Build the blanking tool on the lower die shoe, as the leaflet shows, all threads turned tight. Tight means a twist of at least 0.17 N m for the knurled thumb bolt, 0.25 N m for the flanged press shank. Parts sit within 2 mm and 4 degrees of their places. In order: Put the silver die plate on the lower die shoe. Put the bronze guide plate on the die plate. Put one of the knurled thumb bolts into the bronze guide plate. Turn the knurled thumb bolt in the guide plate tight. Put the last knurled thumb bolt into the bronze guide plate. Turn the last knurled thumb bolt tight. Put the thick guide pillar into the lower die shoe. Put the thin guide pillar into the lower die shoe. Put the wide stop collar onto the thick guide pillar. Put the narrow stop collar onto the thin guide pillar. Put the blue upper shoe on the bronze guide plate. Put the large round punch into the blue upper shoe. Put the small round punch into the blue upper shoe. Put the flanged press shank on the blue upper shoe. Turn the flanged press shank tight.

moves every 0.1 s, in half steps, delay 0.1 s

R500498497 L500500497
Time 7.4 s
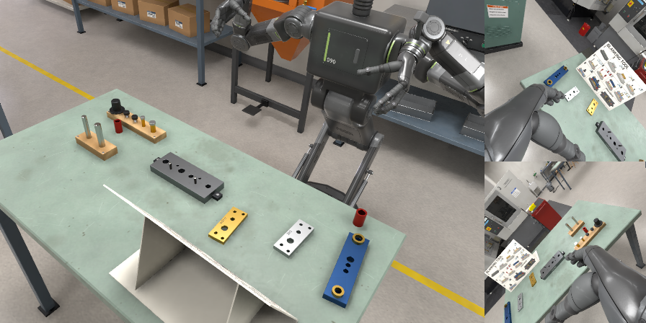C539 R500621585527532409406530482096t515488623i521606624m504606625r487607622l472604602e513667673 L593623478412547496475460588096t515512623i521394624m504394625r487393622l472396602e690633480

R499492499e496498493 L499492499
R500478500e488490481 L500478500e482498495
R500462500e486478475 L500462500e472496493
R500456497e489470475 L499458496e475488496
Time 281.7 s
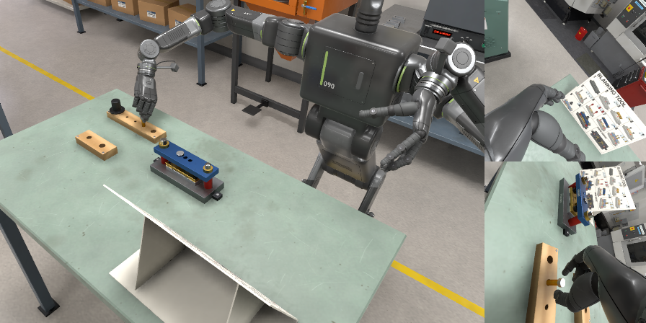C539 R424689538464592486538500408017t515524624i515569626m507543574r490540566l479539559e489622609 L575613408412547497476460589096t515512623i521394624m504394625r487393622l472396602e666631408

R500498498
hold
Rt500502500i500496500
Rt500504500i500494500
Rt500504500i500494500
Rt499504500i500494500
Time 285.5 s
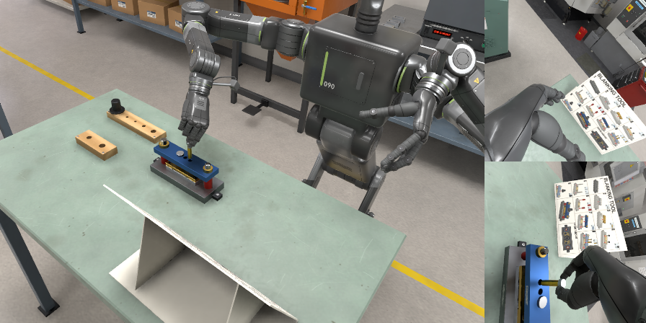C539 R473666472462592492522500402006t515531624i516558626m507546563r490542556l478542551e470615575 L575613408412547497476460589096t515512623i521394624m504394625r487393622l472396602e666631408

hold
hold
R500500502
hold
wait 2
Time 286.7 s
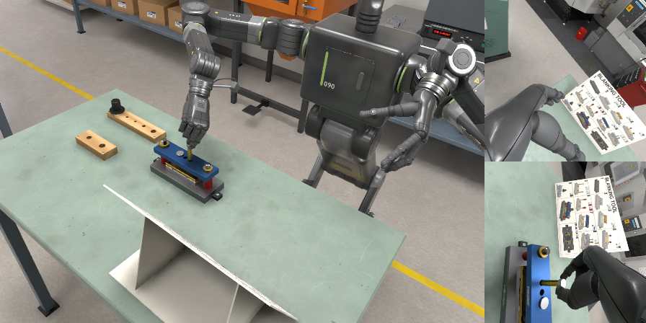C539 R473667472462592492522500402006t515531624i516558626m507546563r490542556l478542551e470615575 L575613408412547497476460589096t515512623i521394624m504394625r487393622l472396602e666631408

R500510500
R502510500
R502510500
R502510500
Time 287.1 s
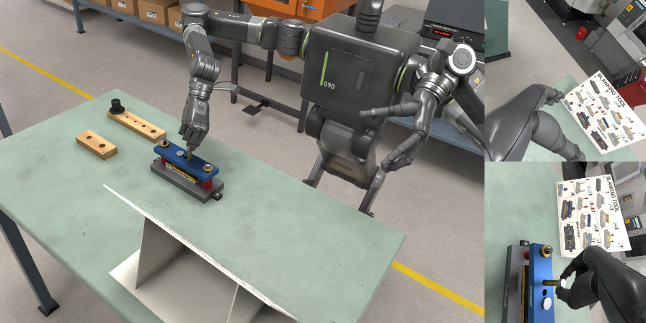C539 R473670472462592492522500402006t515531624i516558626m507546563r490542556l478542551e470616575 L575613408412547497476460589096t515512623i521394624m504394625r487393622l472396602e666631408

R500510500
R500510500
R500510500
R502510500
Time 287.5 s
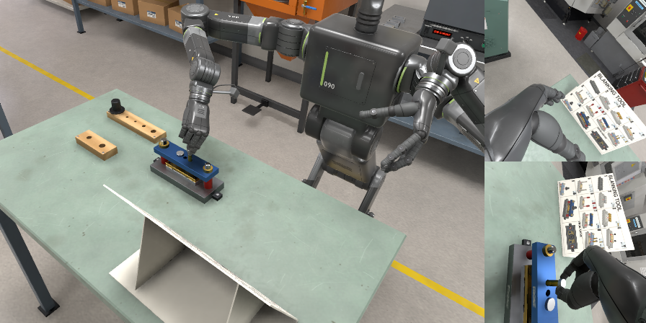C539 R473673472462592492522500402006t515531624i516558626m507546563r490542556l478542551e469617575 L575613408412547497476460589096t515512623i521394624m504394625r487393622l472396602e666631408

R502510500
R502510500
R500510500
R500510500
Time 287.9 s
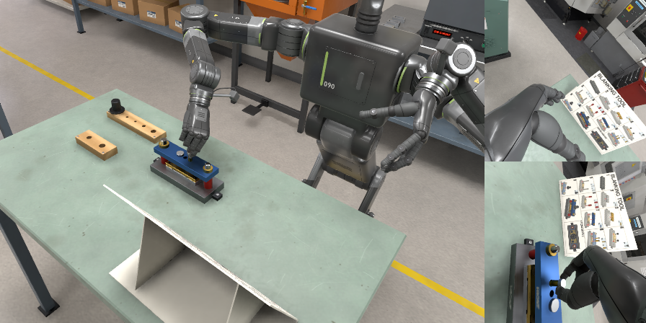C539 R473675472462592492522500402006t515531624i516558626m507546563r490542556l478542551e469618574 L575613408412547497476460589096t515512623i521394624m504394625r487393622l472396602e666631408

R500510500
R500510500
R500508500
R502508500
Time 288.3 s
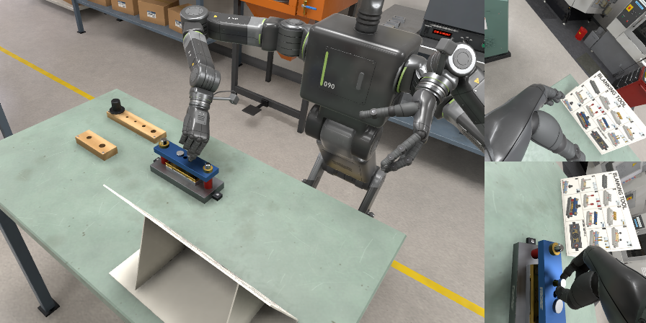C539 R473678472463592492522500402006t515531624i516558626m507546563r490542556l478542551e469619574 L575613408412547497476460589096t515512623i521394624m504394625r487393622l472396602e666631408

R502510502
R502510502
R500508500
R500498500
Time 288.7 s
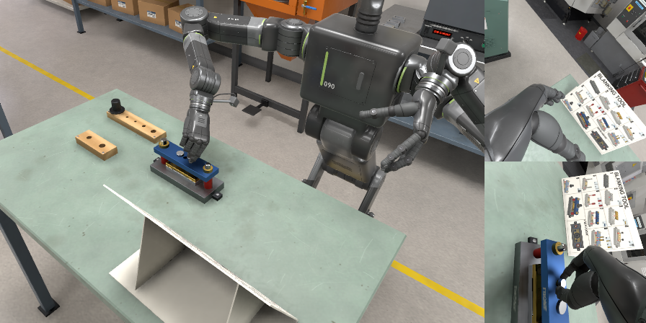C539 R473680472462592491522500403006t515531624i516558626m507546563r490542556l478542551e469619574 L575613408412547497476460589096t515512623i521394624m504394625r487393622l472396602e666631408

hold
hold
hold
hold
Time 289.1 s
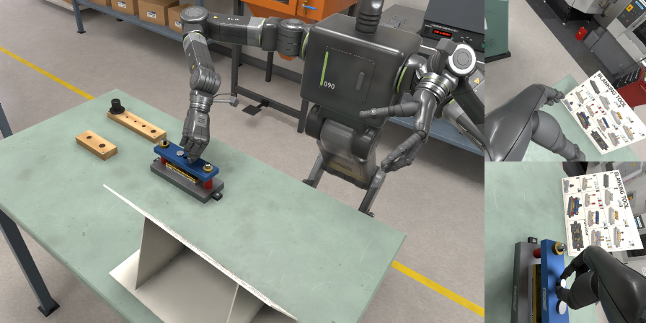C539 R473680472462592492522500402006t515531624i516558626m507546563r490542556l478542551e469619574 L575613408412547497476460589096t515512623i521394624m504394625r487393622l472396602e666631408

hold
Rt501507499i501493498
R500496502t500501500i500499500
R500494502t500499500i500501500
R500488500t500499500i500501500
R500470502t500498499i500502499
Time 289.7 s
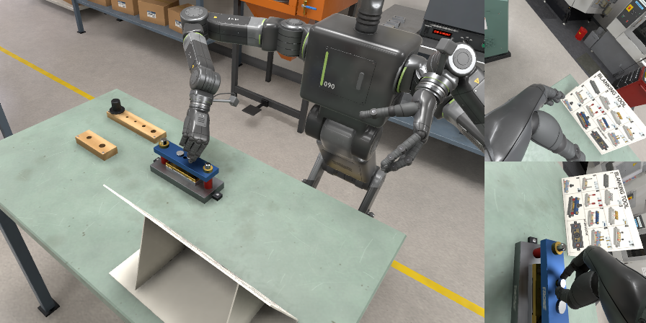C539 R473679472462592492522500402007t515530624i516559626m507546563r490542556l478542551e469619574 L575613408412547497476460589096t515512623i521394624m504394625r487393622l472396602e666631408

R495450505500502498500t500497500
R478432517499506496500t500494500i499509500m500500503r500498503l501498502
R458422533497510495500t500496500m500498506r500498506l500498505
R437440551495514493500t500499500m499498508r500500505l500499504
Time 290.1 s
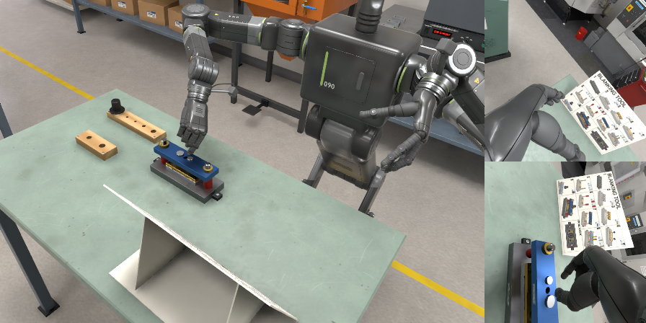C539 R472672473463593492521500402011t515528624i516561625m507546563r490542556l478541551e470617577 L575613408412547497476460589096t515512623i521394624m504394625r487393622l472396602e666631408

R422466564496518491500m499499504r500500503l500499503
R413486568496520489500m500500502r500500502l501500502
R411496568496520489500m500500502r500500502
R410500570496522489500r500500502l501500502
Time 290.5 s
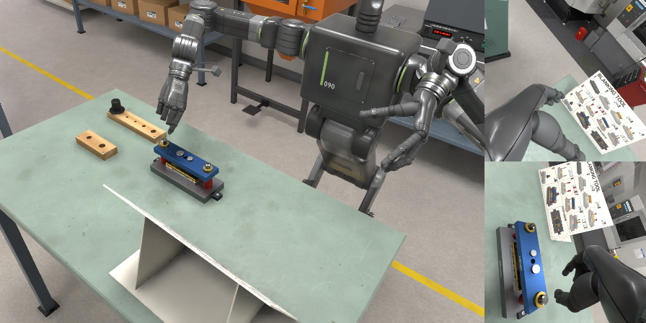C539 R455661486469595493508496400016t515525624i515569626m506544570r490540562l478539556e475617590 L575613408412547497476460589096t515512623i521394624m504394625r487393622l472396602e666631408

R413498568496522489500m500500502r500500502l500500502
R414498571496522489500m500500502r500500502
R416498573496522489500m500500502r500500502l500500502
R419498576498522489500m500500502
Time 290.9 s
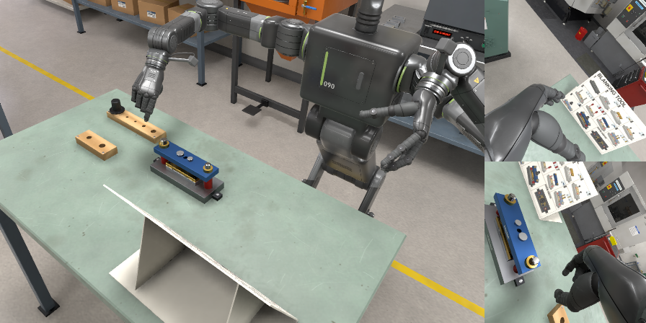C539 R439661499475597495494493400016t515526624i515569626m506543572r490540564l479539558e480618598 L575613408412547497476460589096t515512623i521394624m504394625r487393622l472396602e666631408

R422498581498524489500
R428498584498524489500
R433496587500524490500
R439498591500524490500
